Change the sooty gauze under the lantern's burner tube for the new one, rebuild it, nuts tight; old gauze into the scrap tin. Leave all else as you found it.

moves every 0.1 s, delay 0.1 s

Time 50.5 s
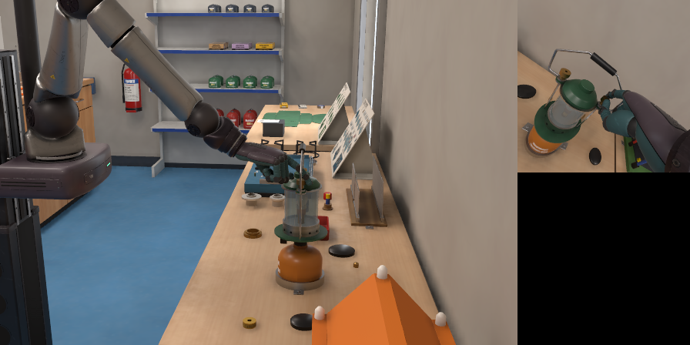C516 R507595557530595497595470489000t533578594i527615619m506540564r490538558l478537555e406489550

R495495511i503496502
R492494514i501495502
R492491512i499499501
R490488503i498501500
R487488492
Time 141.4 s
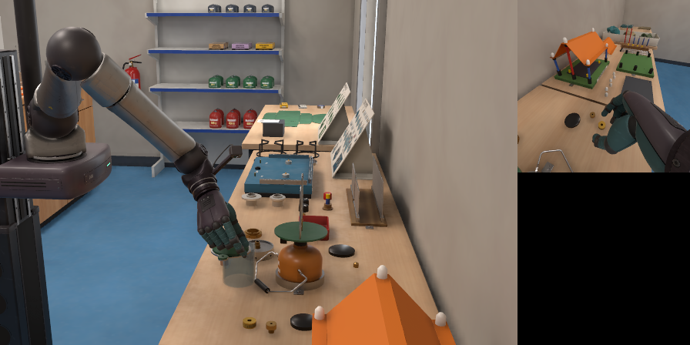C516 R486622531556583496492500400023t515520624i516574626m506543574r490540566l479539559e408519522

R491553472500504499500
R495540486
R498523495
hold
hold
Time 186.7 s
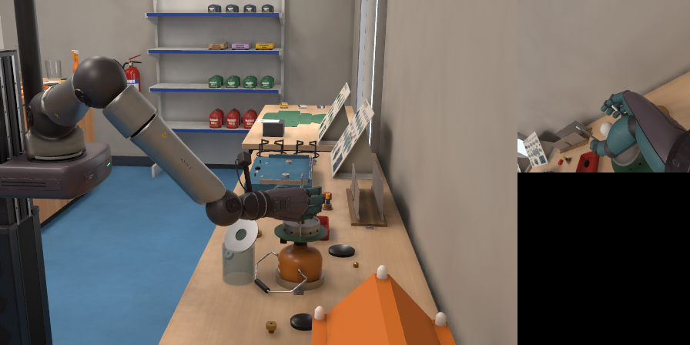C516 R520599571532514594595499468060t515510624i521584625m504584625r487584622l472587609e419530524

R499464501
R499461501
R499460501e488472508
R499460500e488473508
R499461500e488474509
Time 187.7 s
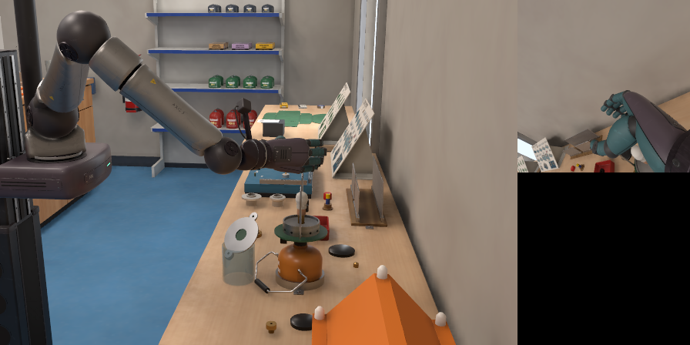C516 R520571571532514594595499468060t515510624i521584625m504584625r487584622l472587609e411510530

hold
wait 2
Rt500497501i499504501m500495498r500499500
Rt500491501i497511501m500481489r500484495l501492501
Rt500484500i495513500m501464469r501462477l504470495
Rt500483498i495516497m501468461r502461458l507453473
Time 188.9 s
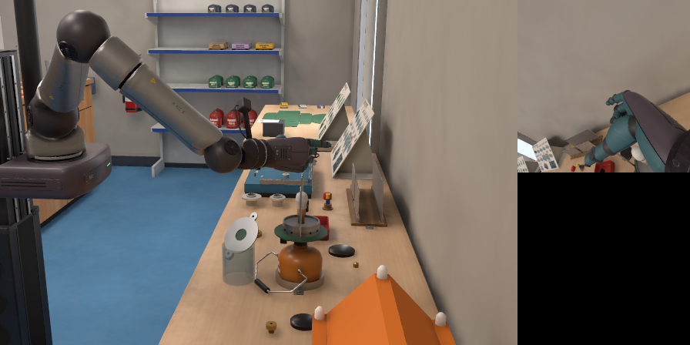C516 R520571571532514594595499468072t515488623i515605623m506543576r490540570l479538562e411510531

Rr500500498
R498499502499501500500t500505501i500490502r500501499l500501499
R494499505498505501500t500512501i500482502
R489499510495509503500t500514501i500484501r500500499
R482499515493515504500t500513500i500488500e478477506
R477499520490519505500t499512500i500488500e476470513
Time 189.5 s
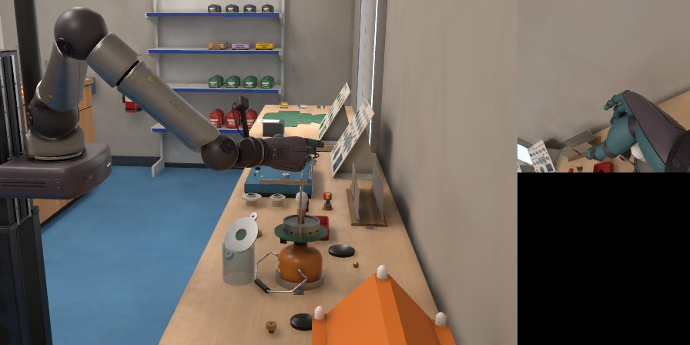C516 R519571572536516592593500464052t516499624i515589625m506544575r490540567l478539560e409507531

R473501523489521507500t500513500i500488500e483460531
R472502526488522508500t500512500i500490500e496448559
R472503526487524508500t500511500i500495500e504443583
R473501525487525507500t500501500i500496500e504449592
R473499523487525506500t500509499i501487498m500500498r500501498l501500498e499460586
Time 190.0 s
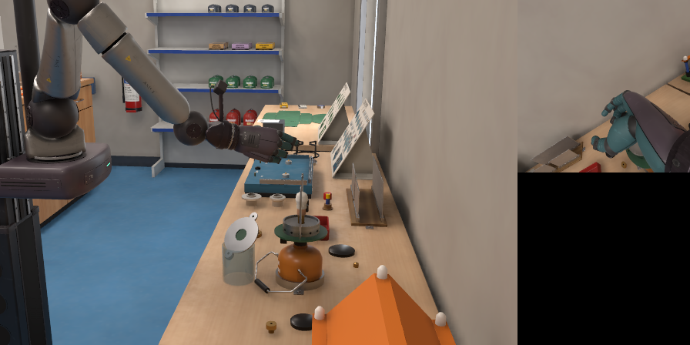C516 R510572581558534574578500438026t515518624i515574625m506544575r490540566l478539560e404489548

R474498522488525505500t500501500i500498500m500500499r499500500l501500500e494471575
R474499522488525506500t501512498i501491498m500500498r500500499l500500499
R476501522488525506500t500499500i499506501m500500501r500500501l500500501
R476502523487525507500
R478505524486527507500
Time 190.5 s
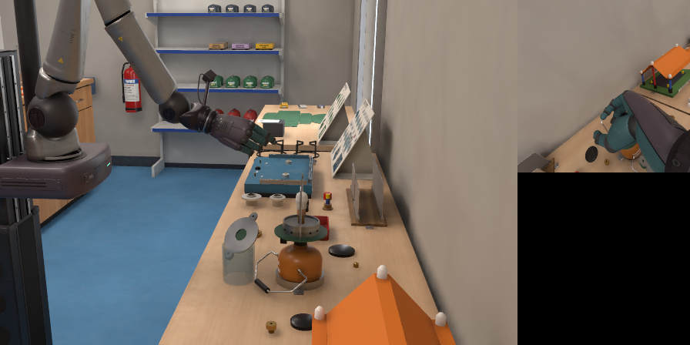C516 R500573590576550541551493415013t516526623i516565624m506544573r490540565l479539559e402477579

R479508525485530508500
R481513524484532509500
R484518523483534510500
R489522521483535510500
R493525520482535510500
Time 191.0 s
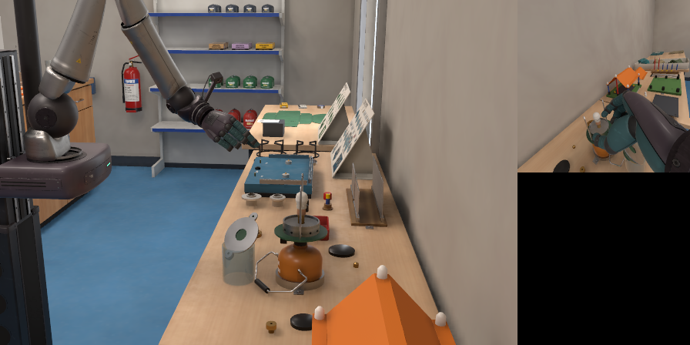C516 R491578598577564495513476404021t515522624i515572626m506544574r490540566l479539560e411480595

R496527518482535509500
R498529516482535509500e553559548
R499530514482535509500e541562555
R499530513482534509500e530565562
R500531510483532508500e521568560
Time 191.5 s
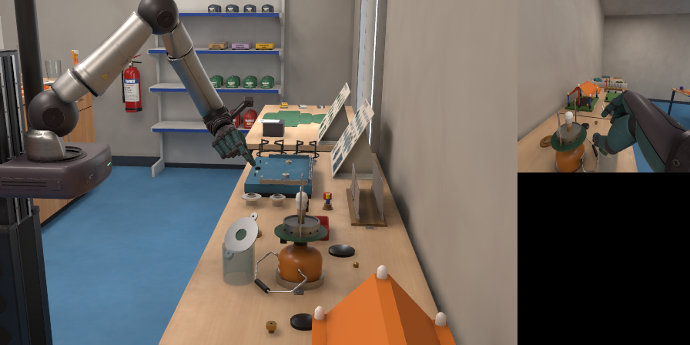C516 R489589603551565443471451418021t515522624i515572626m506544574r490540566l479539560e435502614

R501532505485529507500e517569551
R503534495489522506500e512562538
R504533485493514503500e507550528
R504530480e502535520
R503525479499502500500e501523511
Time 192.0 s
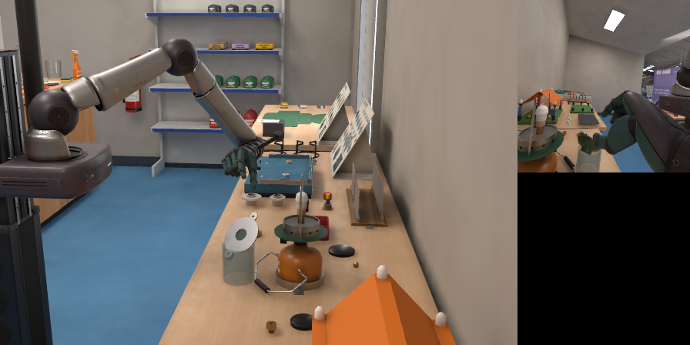C516 R489603603516554417450432446021t515522624i515572626m506544574r490540566l479539560e442528634

R502517484e502514504
Re502507500
R499503496
hold
hold
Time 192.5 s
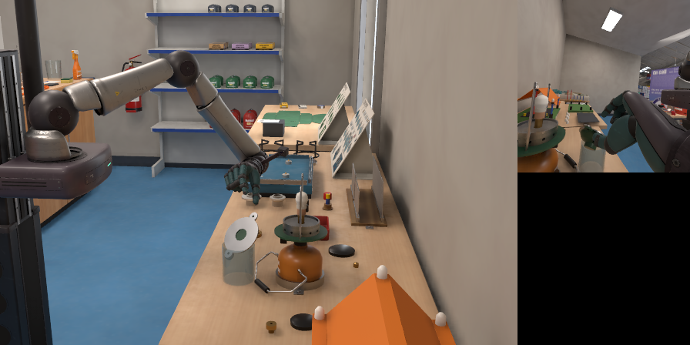C516 R490610598515553417449432448021t515522624i515572626m506544574r490540566l479539560e443535637

hold
hold
hold
R499499498
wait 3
R499500498
R499504492
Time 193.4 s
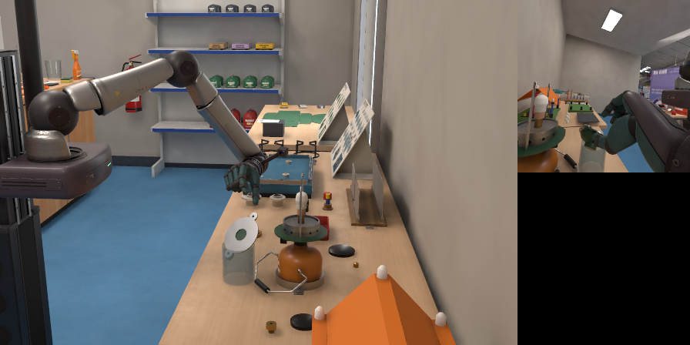C516 R490610597515553417449432447021t515522624i515572626m506544574r490540566l479539560e443534637

R500508484
R500512477
R501513474
R501512477
R501510481
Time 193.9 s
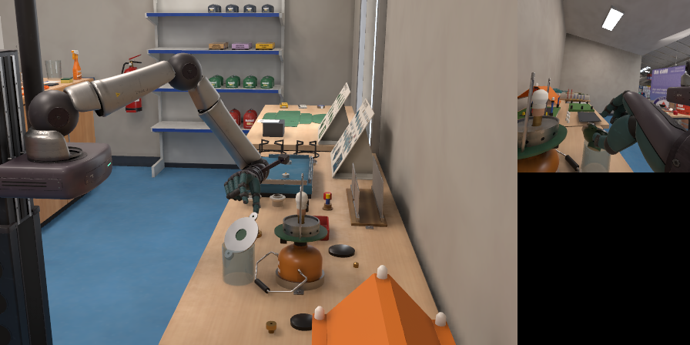C516 R490615590515553417449432448021t515522624i515572626m506544574r490540566l479539560e445536634

R501508485
R500507487
R501506488
R500506489
R500504492
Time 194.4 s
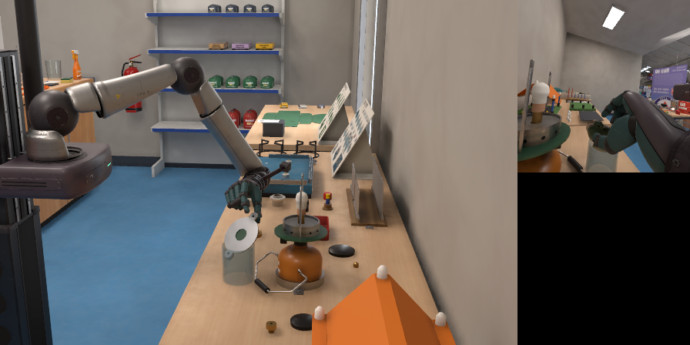C516 R491618584515553417449432447021t515522624i515572626m506544574r490540566l479539560e447539632

hold
hold
R499499499
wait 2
Rt500505500i500494500
hold
Ri500494499
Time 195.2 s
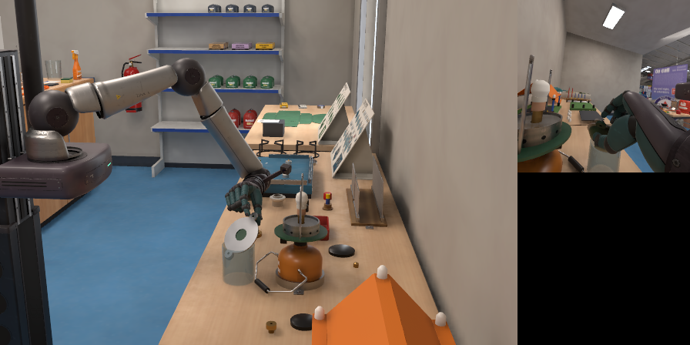C516 R491619582515553417449432447017t515524624i515569626m506544574r490540566l479539560e447539631

Rt500504500i500494499
Ri500495500
Rt500503500
Rt499504500i500496500
Rt500504500i501495500
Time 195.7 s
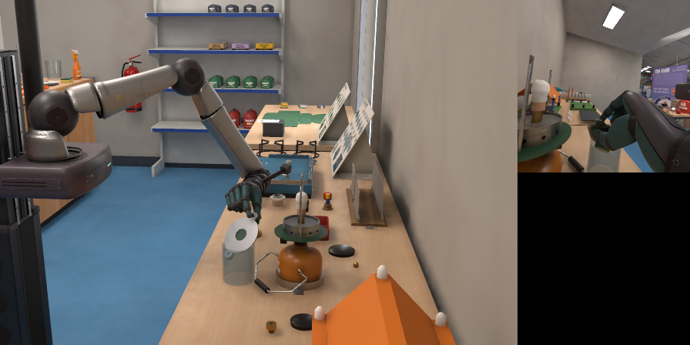C516 R491619582515553417449432447009t515529624i515562625m506544574r490540566l479539560e447539631

Rt500504500i501495500
Rt500504500i501495500
Rt500504500i500495500
Rt500504500i499500500
Rt500504500i500501499
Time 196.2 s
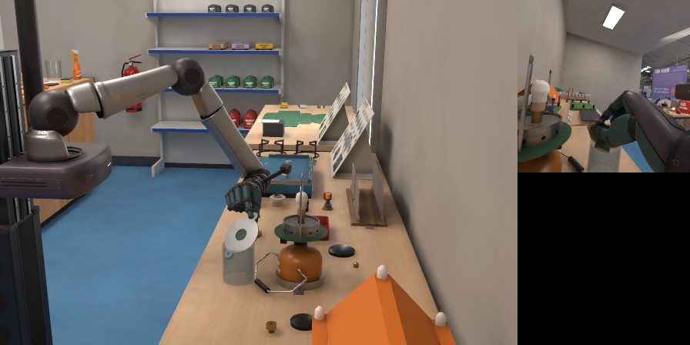C516 R491619582515553417449432447000t515536624i516556626m506544574r490540566l479539560e447539631

Rt500504500
R500498499t499500500i501498500
R500496500t501508497i502488497m500500499r500500499l500500499
R501493500t502521491i504475489m500500497r500500497l500500497
R501492501t505534482i507466480
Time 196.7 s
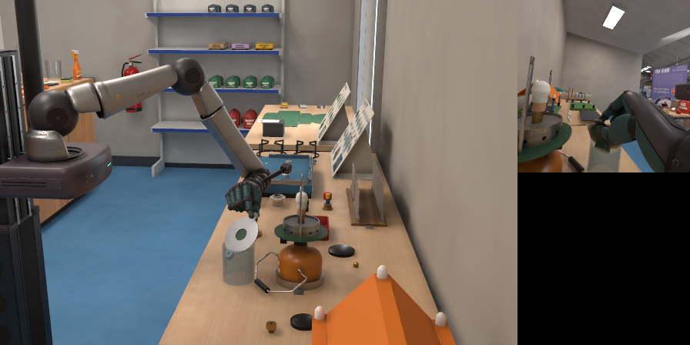C516 R491619583515553417449432447000t515538624i517555626m506544573r490540566l479539559e447539631

R501491501t506536480i507466478m500500497r500500497l501501497e497496504
R501490502m500500497r500500497
R502487502i507467479m500500497r500500497l501501498
R503484502499500500500t509535481m500500497r500500497l500500498
R503481502m500500497r500500497l500500498
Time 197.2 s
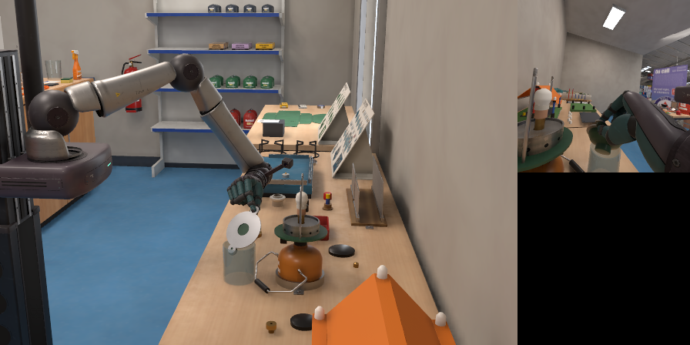C516 R492615584515553417449432447000t512540623i517553625m506544568r490540561l479541555e446537632

R503480502
R503481502m500500497r500501498l500501498
R502483502
R502487501
Rt509535480i507467480m500501498r499501499l500501499
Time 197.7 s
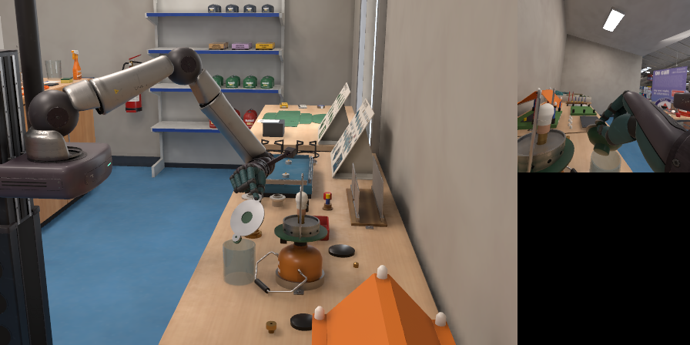C516 R494607585515553416449432448000t513539623i517553625m506544564r490541558l478541552e445532631

hold
hold
Rr500501499
hold
hold
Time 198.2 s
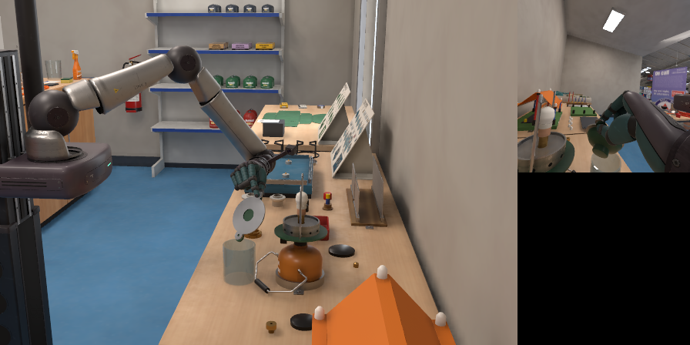C516 R495606585515553416449431448000t514540623i517554625m506545563r490542556l478542551e445531631

R497496498502500498500
R496492497505499495500
R495488495509499492500
R494485494511499489500
R493484493513500488500
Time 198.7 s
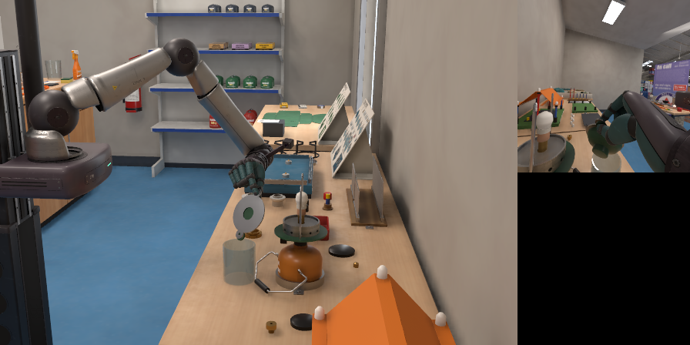C516 R494604584519557420446438443000t514540623i517554625m506545563r490542556l478542551e443526630

R492484492514500487500
R492486492514499487500
R492487492514499487500t509534480
R492489493514499487500
R492490492514499487500
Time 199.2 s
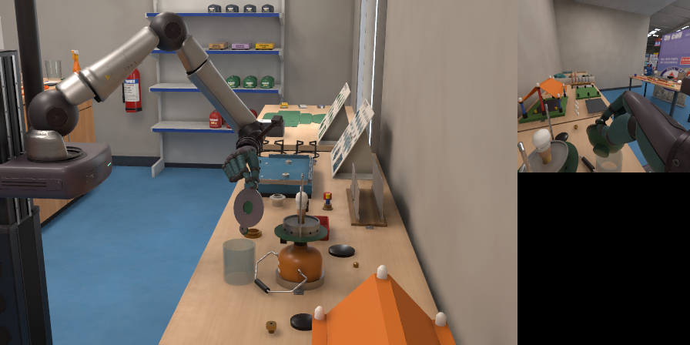C516 R491598582532567433437462432000t514540623i517554625m506545563r490542556l478542551e437510624

R492491492514499488500
R492492492514499488500
R492494492514500488500
R492495492514500487500t503533481e479475486
R492496492514499487500e479476487
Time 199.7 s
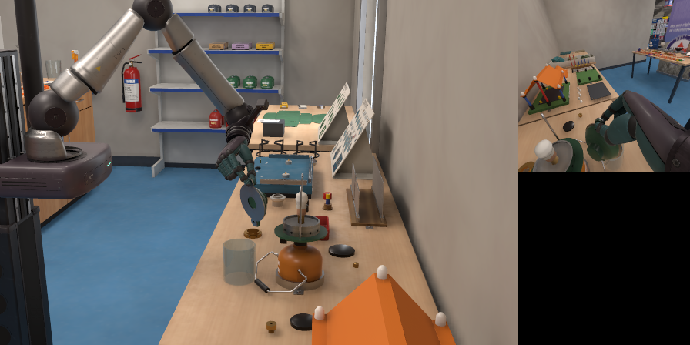C516 R489596579546572448433489426000t520541623i516554625m506545563r490542556l478542551e429497617

R492497492515499487500e478477486
R492498492515499487500
R492499491515500488500
R492500492514499488500t502533482i508466479
R492501492514499488500
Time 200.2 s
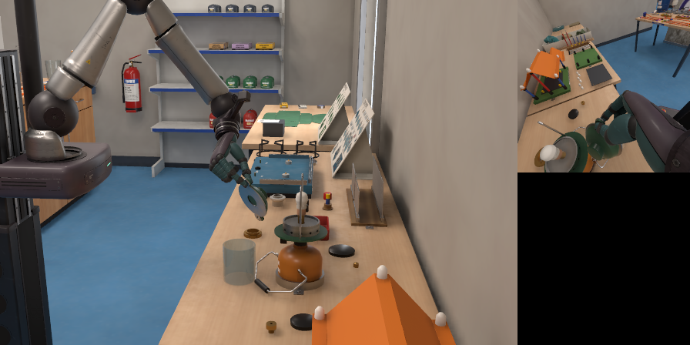C516 R487595577560571464435517426000t519541623i516554625m506545563r490542556l478542551e420487611

R492501492514499487500
R492502491515499487500
R492503491515499487500
R493505492515499488500
R493507492514499488500
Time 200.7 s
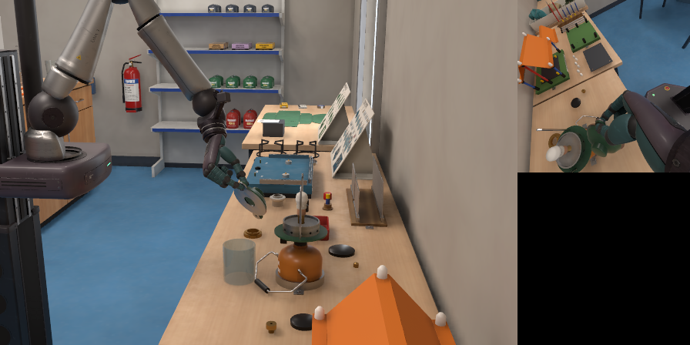C516 R485596574573565479442544432000t517540623i516554625m506545563r490542556l478542551e412481605

R493509492514499488500
R492510492515499487500
R492510493515499488500
R493508494512499489500
R494507495510499492500
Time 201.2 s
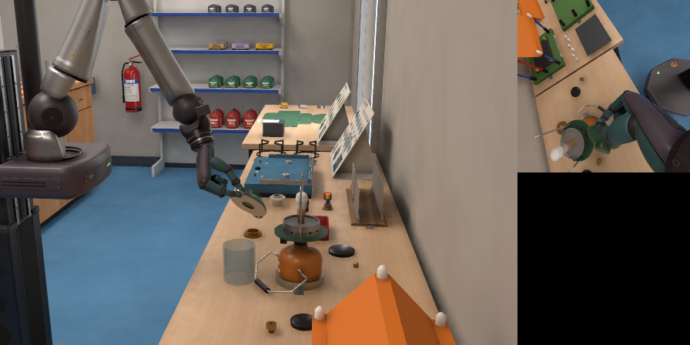C516 R483600571584553493453567443000t515540623i516554625m506545563r490542556l478542551e409479603

R494507496508500495500
R494506496507500495500e504501491
R494507495507500495500e505499471
R495507495508500494500
R496507495509500493500
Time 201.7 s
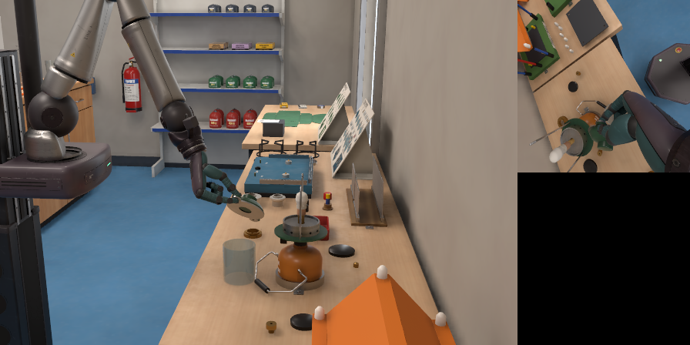C516 R481603570589546499459577451000t513540623i516553625m506545563r490542556l478542551e410480603

R496507495509499492500
R495510495511499491500
R495512495513499489500t510534481
R494515494515499488500
R495516494515498487500
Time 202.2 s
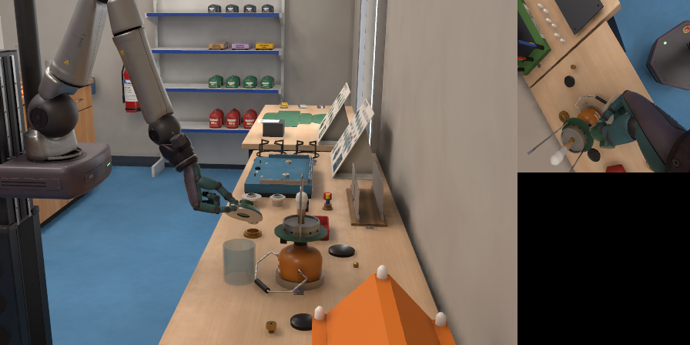C516 R479608568594535505469588463000t513540623i516553625m506545563r490542556l478542551e413482578

R494517494515498487500
R494517494515499487500
R493518494516499488500
R493518494516499488500
R494519494516499488500
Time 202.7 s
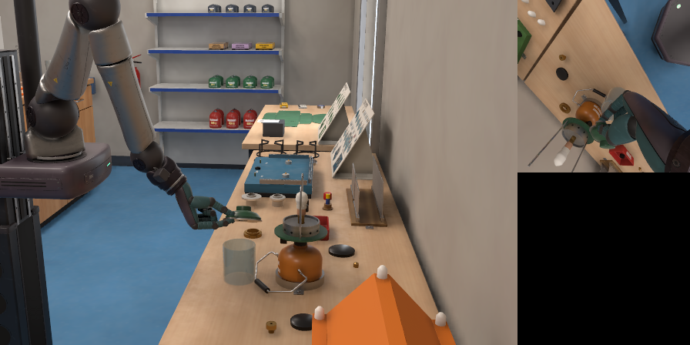C516 R477615566598515512487598484000t513540623i516553625m506545563r490542556l478542551e413495547

R494519495515499487500t512534481
R494519495514499488500
R494517496513499489500
R495514497511499491500
R496510498509499493500
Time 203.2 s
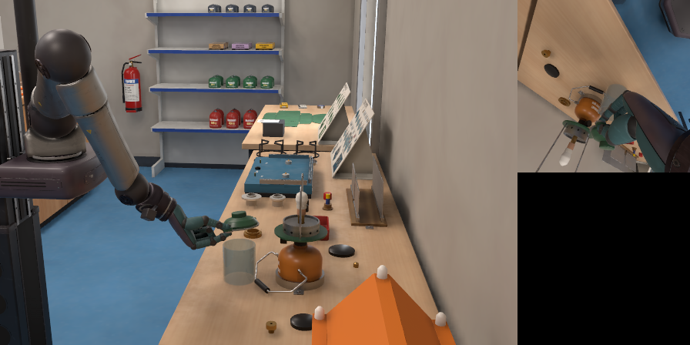C516 R476622564599496514504600505000t513540623i516553625m506545563r490542556l478542551e403518521

R497506499
hold
hold
hold
hold
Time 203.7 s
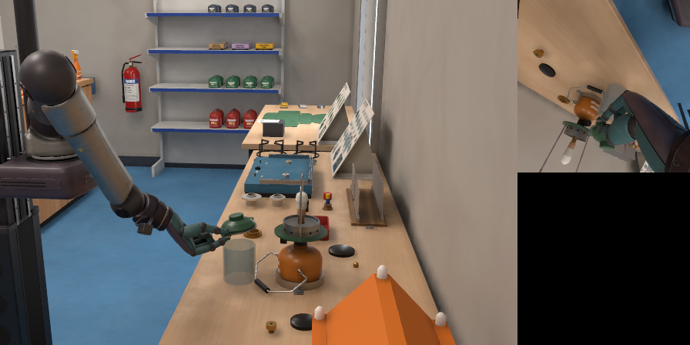C516 R475624563598490514508599511000t514540623i516553625m506545563r490542556l478542551e398527514

hold
hold
R500499502
Rt512534481i508467480
hold
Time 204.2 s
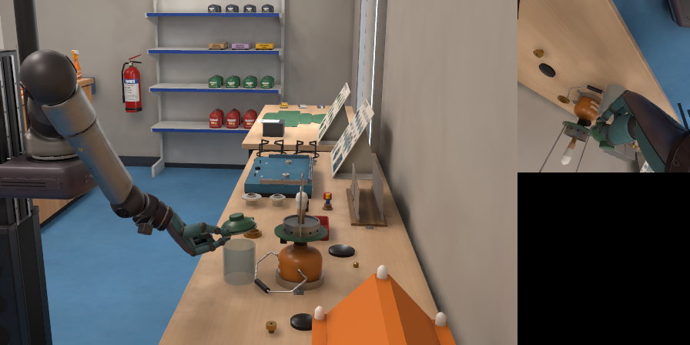C516 R475624563598490514508599511000t514540623i516553625m506545563r490542556l478542551e398527515

hold
hold
hold
hold
hold
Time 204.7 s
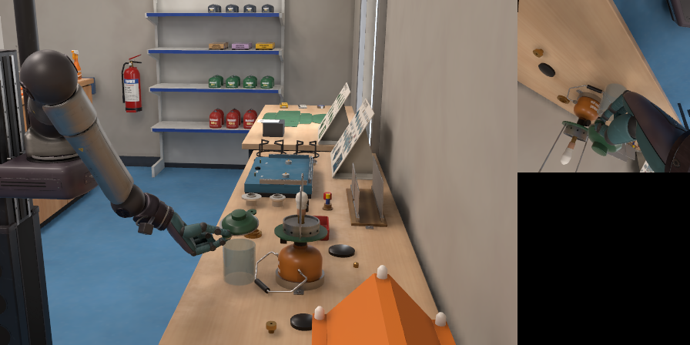C516 R475624563598490514508599511000t521541623i516553625m506545563r490542556l478542551e398527515

Rt501532482
Rt496528484
Rt489520488i506474482
Rt486504500i502489493r500501500
R499500501t488503500
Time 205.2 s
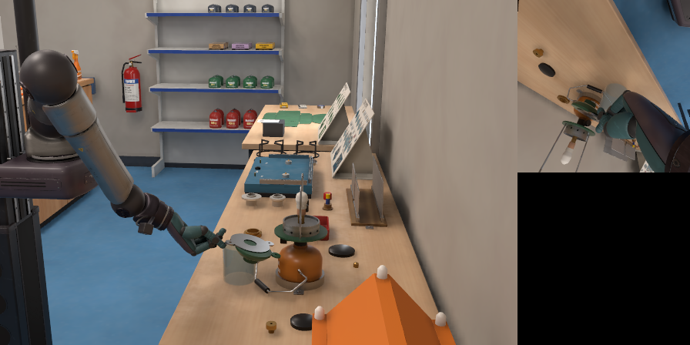C516 R475624563598490514508599511000t532564611i520533615m506545563r490542556l478542551e398527515

Rt483477513i497517509m500499512r500498510l501497509
Rt481475514i497514507r500497510
Rt482476513i498510505
Rt484483508
Rt488497502i501495498m500500499l500500499
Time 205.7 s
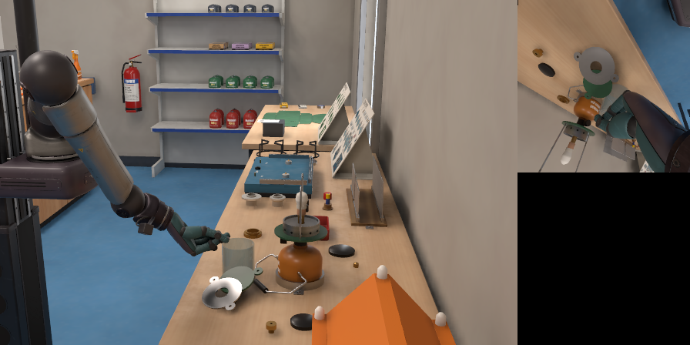C516 R475624564598490514508599511000t528552620i517548625m506544574r490540566l479539560e398527515

R495498500t490494503i500500499m500500499l500500499e498497500
R488496498t490470507i497524505e491495499
R482493495502499501500t490446505i495550502m500500501e476491496
R479492490504497504500t490441501i497553499l500500501e455490492
R482492486507494508500t496462495i500533494e436493489
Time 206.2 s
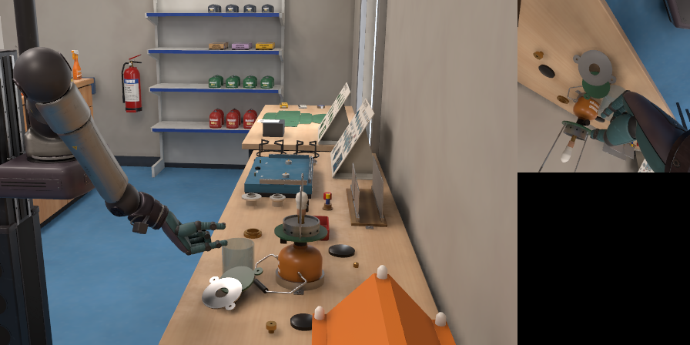C516 R471623563598491515507599512034t519514627i513582629m506544574r490540566l479539559e395526514

R488494483509492511500e419507486
R493496481511491513500t498494498i501507498e403537484
R497497478510492514500e396569486
R498496474509493514500e410578493
R498495474510492514500i501501500e441567500
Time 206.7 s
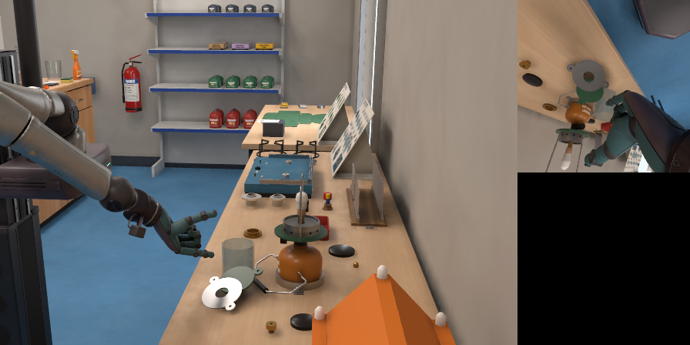C516 R467621555597505525489596526072t515488623i515605624m506544574r490540566l478539560e362534508

R498495476512490515500e474538501
R499496477514489516500e501513499
R500497477514489517500e516499496
R500500479515489518500e525498494
R501503481514490519500e532501493
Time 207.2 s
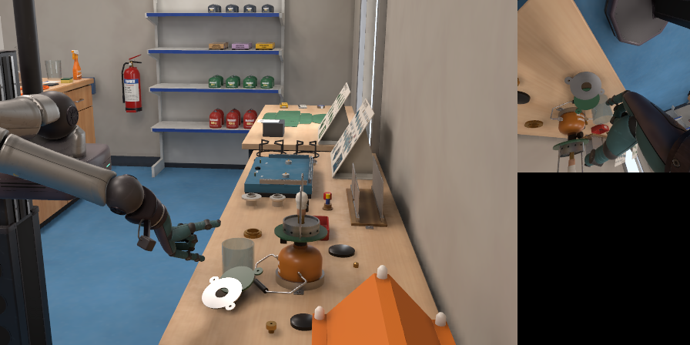C516 R466621545589521540463584539072t515488623i515606624m506544574r490540566l478539560e349550508

R501508483513492520500
R501514487512493521500
R501519490511494522500
R502523492510494523500e547510497
R502525493509495523500e546513499
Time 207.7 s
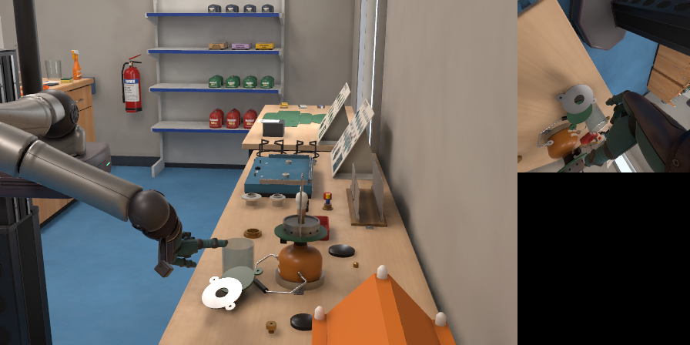C516 R466626538575537555436560548072t515488623i515606624m506544574r490540566l478539560e364551505

R502526494509495523500e549517501
R502526494509495523500e549517504
R502526494508495523500
R502525495508496521500
R502519496506497518500
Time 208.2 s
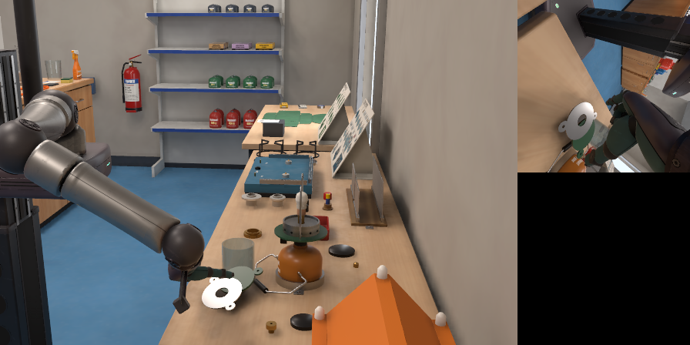C516 R467638536555551566417528548072t515488623i515606624m506544574r490540566l478539560e385558506

R501515497505497513500
hold
R500503500501499503500
R499500501e501505500
hold
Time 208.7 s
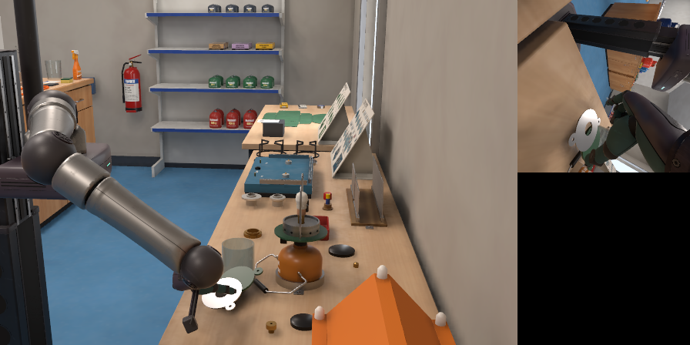C516 R467643534545554571412512546072t515488623i515606624m506544574r490540566l478539560e397564509

hold
hold
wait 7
R502502505
R504505509
R506509513
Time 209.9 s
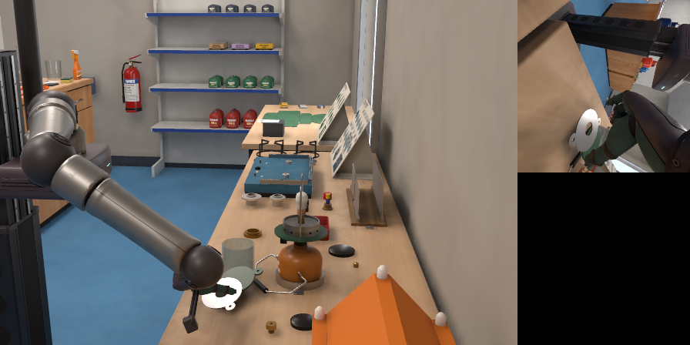C516 R467644535545554571412512547072t515488623i515606624m506544574r490540566l478539560e397565509

R507510514
R508510515500501500500
R508510515
R506509513
R505507511
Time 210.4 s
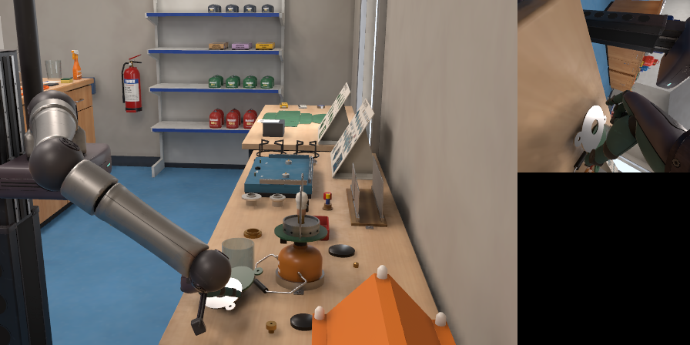C516 R471648541545554571413512547072t515488623i515606624m506544574r490540566l478539560e400567510

R504505509
R503504507
R503503506
R503503506
R503503506
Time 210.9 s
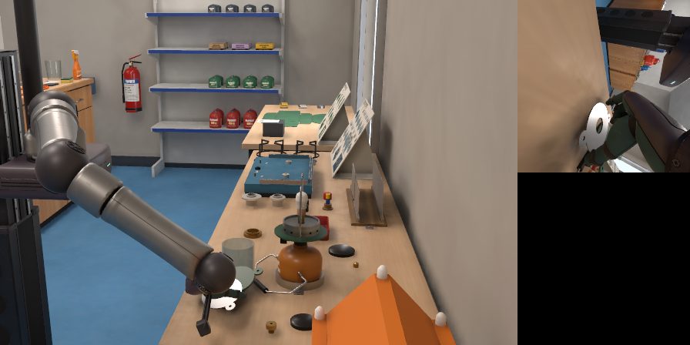C516 R473651544546554571413512547072t515488623i515606624m506544574r490540566l478539560e402569511

R502503506e501507501
R501502504e500505501
R500501503
hold
hold
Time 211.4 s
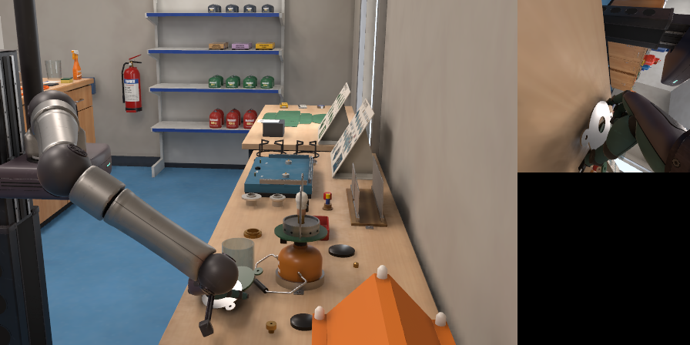C516 R474652546546554571413512547072t515488623i515606624m506544574r490540566l478539560e403571512

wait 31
Rt500508502i500496501
Rt500512502
Ri500495501
Rt500503501i500494502
Rt500506501i500487503m500500498r500500498l501500498
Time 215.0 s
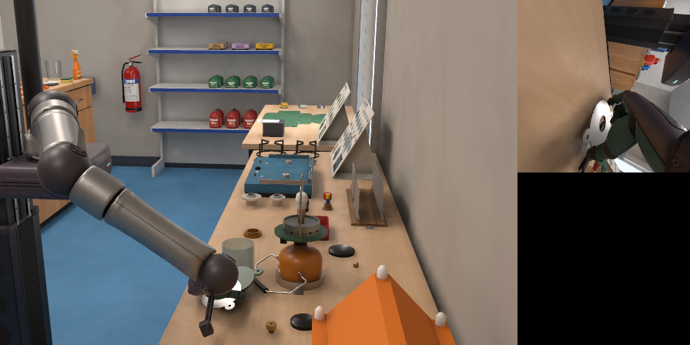C516 R474652546546554571413512547063t515495624i515603624m506544574r490540566l478539560e403571512

Rt500512502i500483503m500500497r500500497
Rt500516502i500484503m500500497r500500497l501500497
R499497500t500517502i500488502m500500497r500500497
R499495500i501488502m500500497r500500497l501500497
R498493500500499499500m500500497r500500497
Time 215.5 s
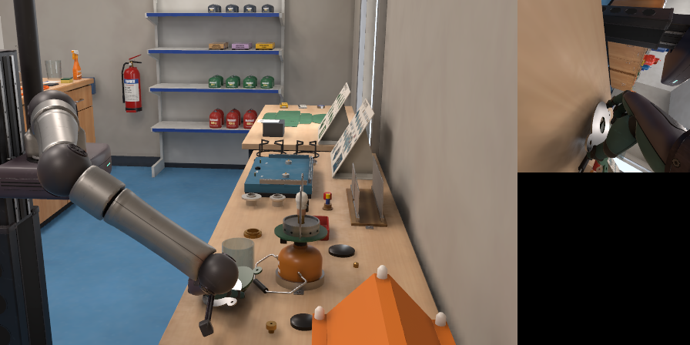C516 R474652545546554571413512547058t514498625i514597626m506544570r490540562l479539557e403570512

R498492500i501488501m500500497r500500497l500500498
R498490500t501507500i500493500m500500497r500501497l500500498
R498487500t500505500i500495500m500500497l500500498
R497485499t500505499i500496499m500500497r500501498l500501498
R497486499t500504499i500496499m500500497r500501498
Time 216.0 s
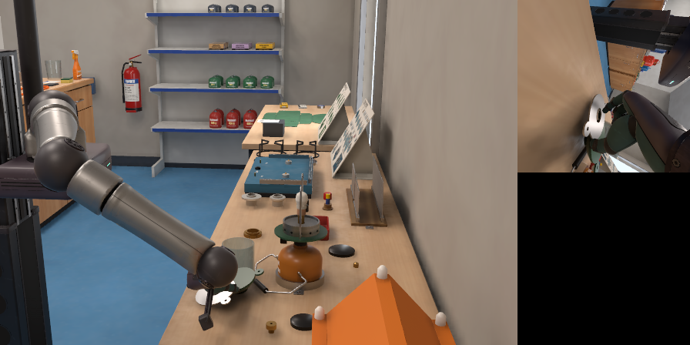C516 R473648545545554571412512546037t515512626i515583627m506544565r490540558l479539553e402568511

R498490499t500497499i500507498m500500509r500500508l500499507
Rt500503499i500499499
Ri500497499
Ri500496500
Rt500504500i500495500m500500501
